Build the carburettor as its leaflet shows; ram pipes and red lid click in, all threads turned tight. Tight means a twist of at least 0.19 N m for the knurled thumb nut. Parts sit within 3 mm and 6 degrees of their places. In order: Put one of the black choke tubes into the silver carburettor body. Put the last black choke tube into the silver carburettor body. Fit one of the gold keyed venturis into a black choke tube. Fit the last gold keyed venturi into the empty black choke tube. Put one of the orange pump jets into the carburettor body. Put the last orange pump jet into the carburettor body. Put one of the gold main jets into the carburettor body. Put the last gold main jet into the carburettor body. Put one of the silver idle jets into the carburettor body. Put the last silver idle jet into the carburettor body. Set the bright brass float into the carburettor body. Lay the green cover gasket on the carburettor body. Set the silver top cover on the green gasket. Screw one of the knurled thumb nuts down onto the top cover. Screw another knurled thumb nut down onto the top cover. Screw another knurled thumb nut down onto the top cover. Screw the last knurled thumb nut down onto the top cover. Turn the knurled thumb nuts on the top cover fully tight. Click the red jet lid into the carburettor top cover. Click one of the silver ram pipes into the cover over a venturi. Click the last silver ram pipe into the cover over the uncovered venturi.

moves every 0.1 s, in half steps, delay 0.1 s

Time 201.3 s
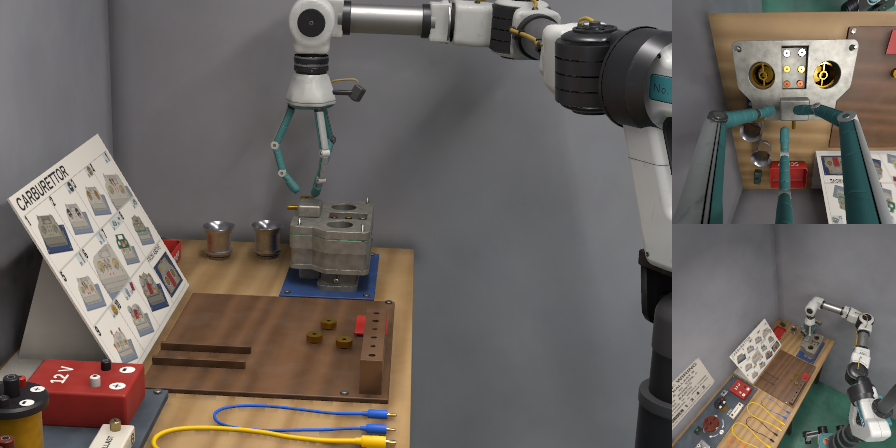C516 R492620722500600500449500414032t500478700i520511700m481512700e581549731

R518506370500446500500e484508498
R515512382498452499500
R514518399498458499500
R511526406498462499500
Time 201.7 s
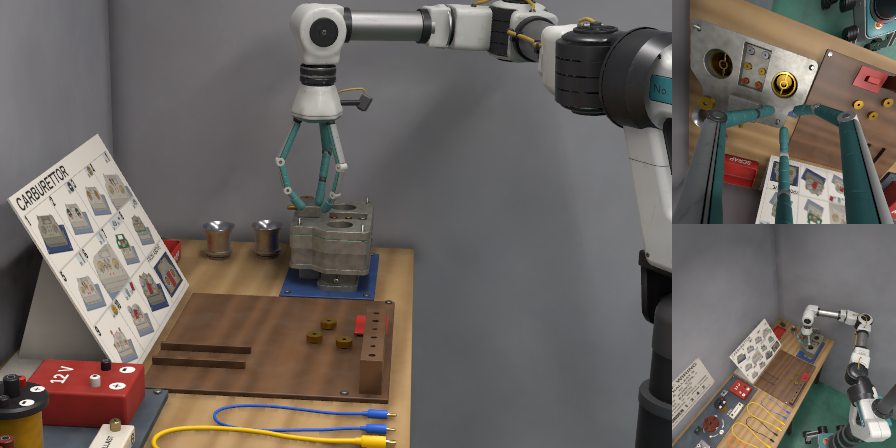C516 R494622701500600501476500403033t500477700i520511700m480511700e579549731

R512534402498460499500
R513544394498456499500e460510494
R514552386500454500500
R515560384500452500500
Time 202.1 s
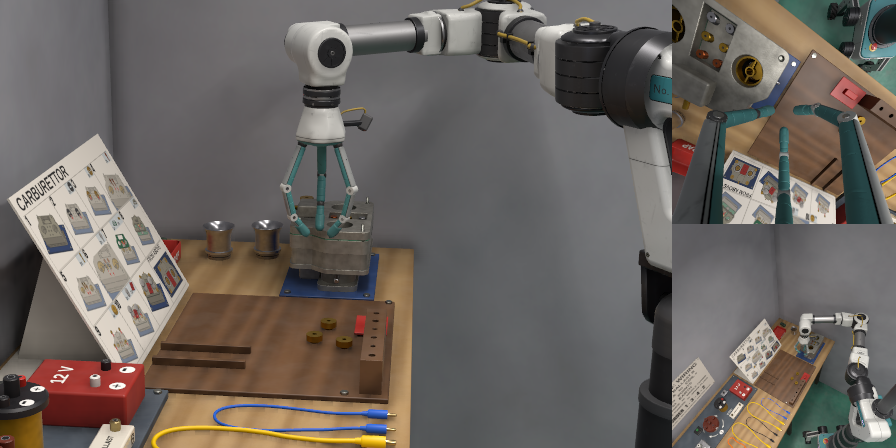C516 R496630683500600500502500400033t500477700i520511700m480511700e572550730

R517562383500452500500
R516562387498454499500
R516556393498456499500
R513552411498464499500
